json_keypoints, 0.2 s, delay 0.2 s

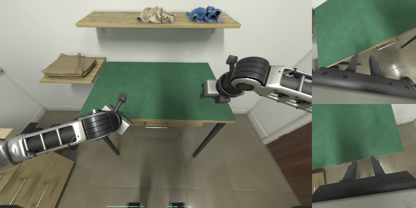R 444 -212 1011, 50 0 -86, -1 -100 0, 41. L 403 138 925, 65 -5 -76, -50 -78 -38, 31. Base. Head 0 50. Camera 117 0 1350, 64 0 -77, 0 -100 0
{"right": {"points": [383.2, -211.6, 1114.4, 443.8, -181.8, 1010.7, 443.3, -242.3, 1010.7]}, "left": {"points": [324.8, 144.9, 1016.0, 390.1, 118.4, 915.6, 415.7, 158.1, 934.7]}, "base": [0.0, 0.0, 0.000], "head": [0.002, 0.872]}

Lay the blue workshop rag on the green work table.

{"left": {"points": [343.9, 120.6, 1059.5, 406.6, 93.0, 957.3, 424.3, 143.7, 969.1]}, "base": [0.1, 0.0, 0.000]}
